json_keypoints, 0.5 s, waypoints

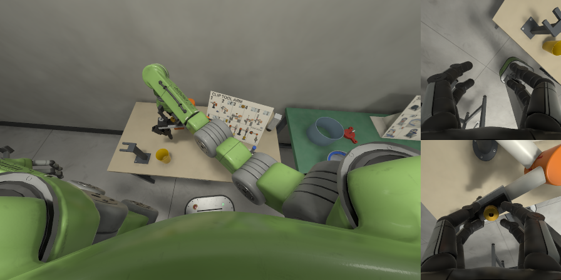R 543 153 1074, 0 0 -100, -50 -87 0, 35, tips 18 -25 147, 18 26 147, -18 26 147, -18 -25 146. L 266 616 1119, 1 0 -100, 44 -90 0, 65, tips 18 40 146, 18 -40 146, -18 -40 146, -18 40 146. Base. Camera 96 -2 1671, 45 -4 -89, -9 -100 0
{"right": {"points": [543.3, 152.8, 1194.0, 556.5, 177.1, 1074.0, 529.1, 129.5, 1073.9], "thumb": [18.4, -25.4, 146.9], "index": [18.4, 25.5, 146.7], "middle": [-18.4, 25.6, 146.7], "ring": [-18.4, -25.2, 146.3]}, "left": {"points": [265.7, 615.3, 1239.1, 285.1, 577.8, 1119.1, 247.5, 653.8, 1119.2], "thumb": [18.4, 40.3, 146.2], "index": [18.4, -40.5, 146.3], "middle": [-18.4, -40.4, 146.2], "ring": [-18.4, 40.1, 146.5]}, "base": [0.0, 0.0, 0.000]}

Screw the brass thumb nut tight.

{"right": {"points": [543.4, 152.0, 1187.7, 553.8, 171.5, 1067.7, 531.8, 133.4, 1067.7], "thumb": [18.4, -19.0, 146.9], "index": [18.4, 21.0, 146.7], "middle": [-18.4, 21.1, 146.7], "ring": [-18.4, -21.7, 147.3]}, "left": {"points": [265.8, 615.5, 1239.0, 285.3, 577.7, 1118.9, 247.5, 654.2, 1119.0], "thumb": [18.4, 40.7, 146.2], "index": [18.4, -40.7, 146.3], "middle": [-18.4, -41.3, 146.2], "ring": [-18.4, 40.8, 146.5]}, "base": [0.1, -0.1, 0.000]}
